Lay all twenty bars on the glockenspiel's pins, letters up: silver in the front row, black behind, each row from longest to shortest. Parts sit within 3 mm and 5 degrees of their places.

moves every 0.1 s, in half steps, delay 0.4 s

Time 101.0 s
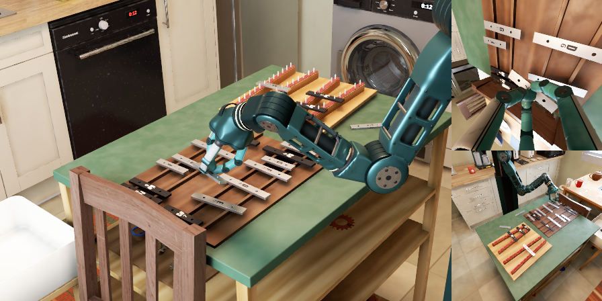C529 R484674554450585516536537414011t500509642i514508652m487508652e572669532

R513492555451542537500
R508488551452542538500
R505484548452542538500
R504482549452540538500
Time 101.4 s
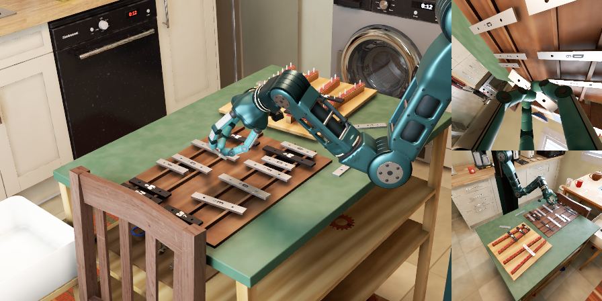C529 R489672571433574506499507400011t500509642i514508652m487508652e578671540

R502480548454540539500
R502476548453540541500
R504476549453540541500
R508480551451540539500
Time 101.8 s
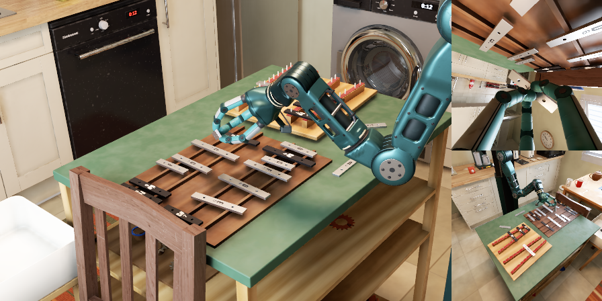C529 R490669580418557505475472408011t500509642i514508652m487508652e582672544

R510488549450540538500
R514498550449540535500
R517506550449542532500
R520512550448542531500
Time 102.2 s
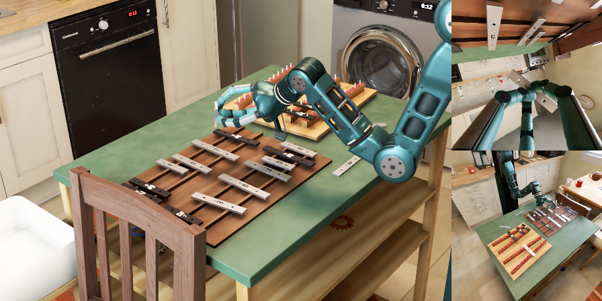C529 R490664591407533516465433434011t500509642i514508652m487508652e585672547

R522516550448542531500
R525516550448542531500
R525516550448542531500
R522514550448542531500
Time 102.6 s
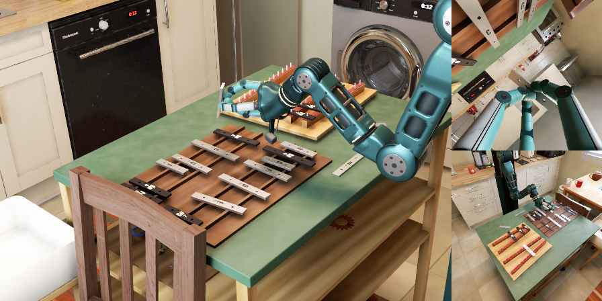C529 R493663604409517538475405481011t500509642i514508652m487508652e587673548

R522514550446542532500
R522512547448542534500
R522512547449542532500
R521508546448542531500
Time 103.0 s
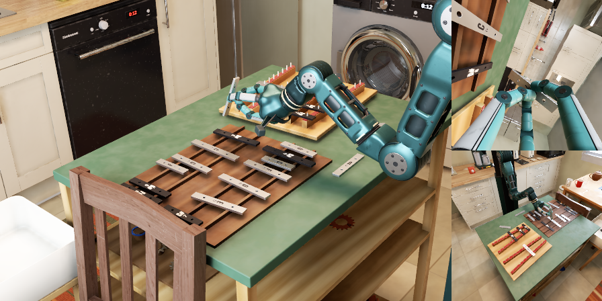C529 R499666616421516559498403524011t500509642i514508652m487508652e589673550

R518506546446542532500
R515504546448540534500
R514504545448540534500
R513504542448540534500
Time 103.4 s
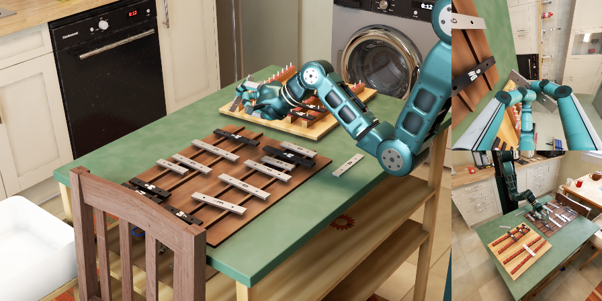C529 R504669627437525574533423554011t500509642i514508652m487508652e588672553

R513506542446538532500
R512506540446538532500
R511506545446538532500
R511506545446538530500
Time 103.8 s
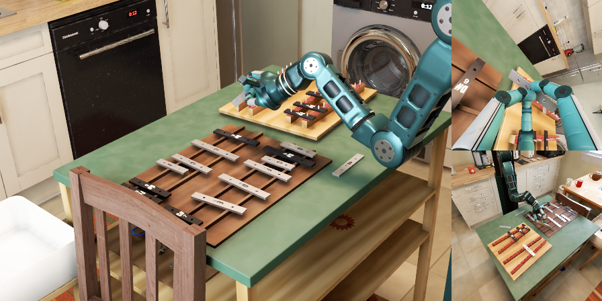C529 R508671637453542577567460563011t500509642i514508652m487508652e586670558

R511506548446540530500
R513506552446540530500
R514506559446540530500
R518502567448542528500
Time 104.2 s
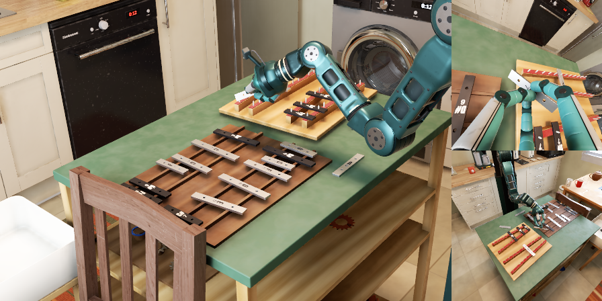C529 R510673646462562568588502547011t500509642i514508652m487508652e584667566

R518500576449544527500
R521498584453546525500
R523500585459546522500
R524508578467542516500
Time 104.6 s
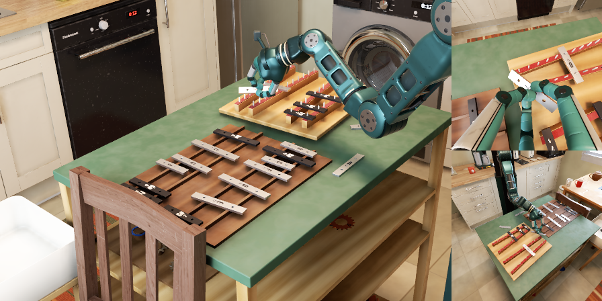C529 R513674657464579550593535511011t500509642i514508652m487508652e582661576

R522516565475534510500
R516520544482526505500
R513518528489518501500
R506512511496510499500
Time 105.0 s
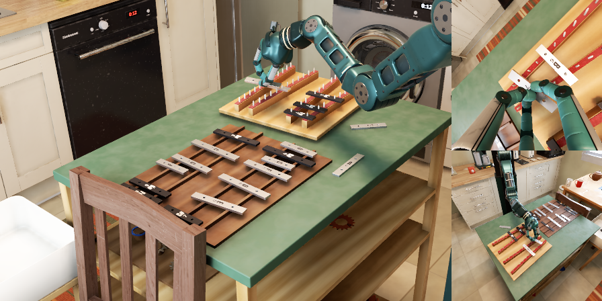C529 R517675672464586535584547472011t500509642i514508652m487508652e581651590

hold
R500502500500500500500
hold
hold
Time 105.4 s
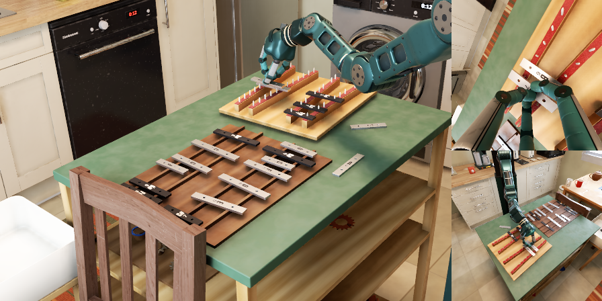C529 R521679683466590528573544447011t500509642i514508652m487508652e580643597

hold
R501502499
R501506499500498497500
R500508500
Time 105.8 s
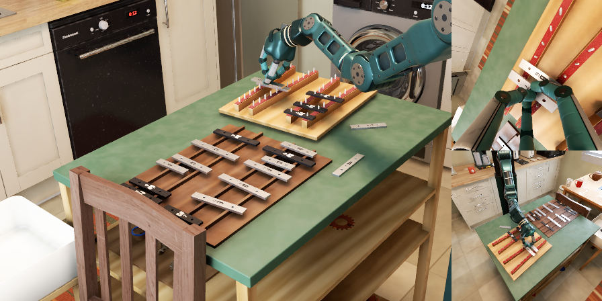C529 R521679684466590528572544447011t500509642i514508652m487508652e580642598

R499508501
R500510500
R500512500
R501514499
R500512500
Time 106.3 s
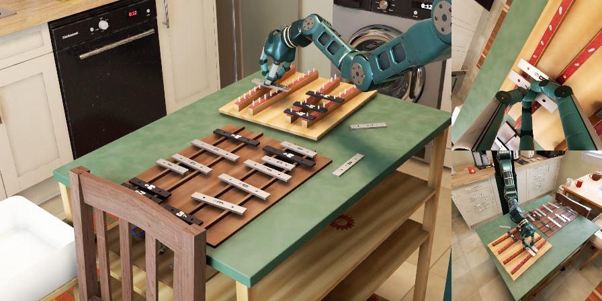C529 R521680684467590528573543447011t500509642i514508652m487508652e580642598

hold
hold
hold
Ri476486484m524486484
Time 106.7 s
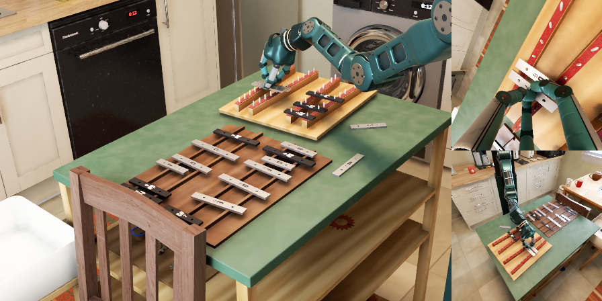C529 R521683684467590528573543447011t500509642i514508652m487508652e580642598

Rt500493504i482490489m517490489
Rt500479508i495497496m504498496
Rt500471509i505503500m494503500
Rt500474508i506504501m493504501
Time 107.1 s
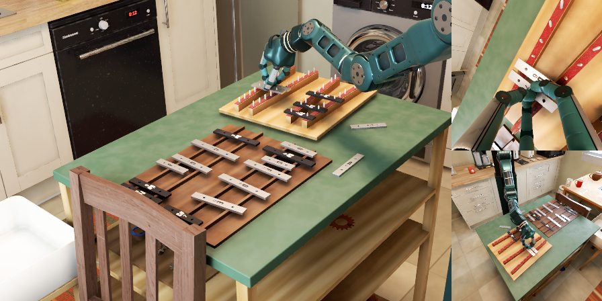C529 R521684684467590528573543447011t500509642i514508652m487508652e580642598

Rt500485504i507504502m492504502
Rt500495500i504502501m496502501
Rt500499499
hold
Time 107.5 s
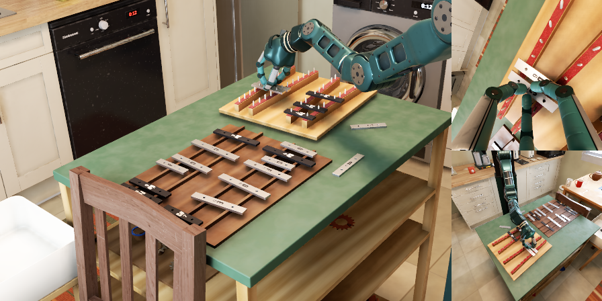C529 R521684684467590528573543447011t500491650i514508651m486508651e580642598

hold
R501498499i502501501
R501488499
R501474493
R503466479i500500499
R506470457i499500500
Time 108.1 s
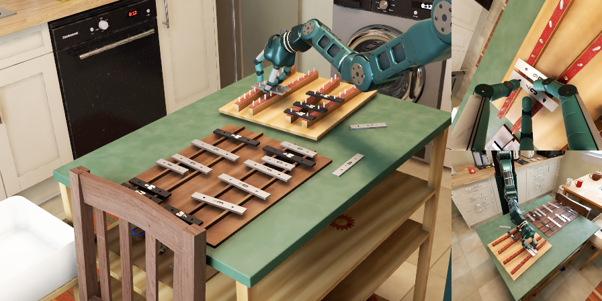C529 R521684684467590528573543447029t500477653i519511652m479512653e580642598

R512476430499500501500
R516486407
R519494393
R520498386497498500500
